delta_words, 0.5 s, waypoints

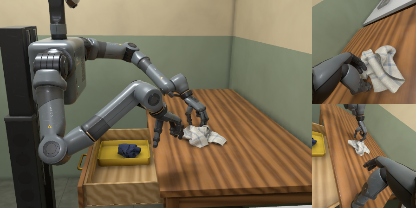R 45 458 1069, 1 100 1, 73 -2 68, 96, tips 17 -13 122, 29 106 123, 6 107 124, -13 41 67. L 199 523 1415, 2 100 0, -86 2 52, 38, tips 17 -19 123, 26 -74 124, 6 -74 124, -13 -40 66. Base. Camera 1376, 0 29 96, 100 -1 0

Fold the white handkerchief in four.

R left 1 tipaway 0t500500500i500500500m500500500r500500500 L down 38 open 1t500500500i500500500m500500500r500500500 B500500499
